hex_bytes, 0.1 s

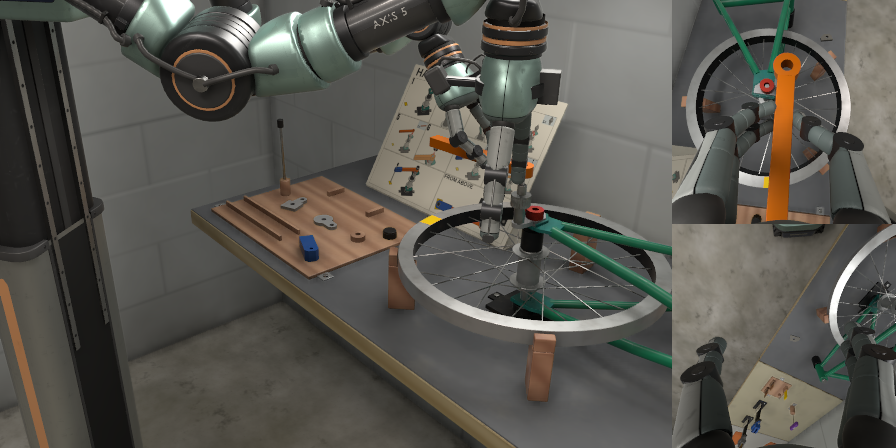R 163 302 678, 0 100 0, 32 0 95, 126, tips 0 -75 146, 12 74 147, -12 74 147. L 226 394 1037, 39 80 -45, -75 0 -66, 14, tips 0 15 145, 12 -16 147, -12 -16 146. Base. Camera 1461, -1 44 90, 100 2 0

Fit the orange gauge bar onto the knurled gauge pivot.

8008008008008008000008008008008008008008008008007CF7FF846800800800FFF800800800800800800800800800800800800
